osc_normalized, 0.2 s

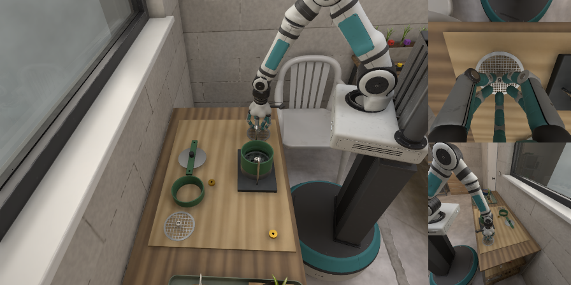R 461 -12 58, 0 0 -100, 62 79 0, 29, tips 0 -23 146, 21 -7 146, 13 18 146, -13 18 146, -20 -6 146. Base. Camera 299 939 903, 28 -65 -70, -94 -33 -6

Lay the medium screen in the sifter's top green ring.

[0.002, -0.002, -0.069, 0.000, 0.000, 0.000, 0.58, 0.000, 0.000, 0.000, 0.000, 0.000, 0.000, 0.000, 0.000, 0.000, 0.000, 0.000, 0.000, 0.000, 0.000, 0.000, 0.000, 0.000, 0.000]
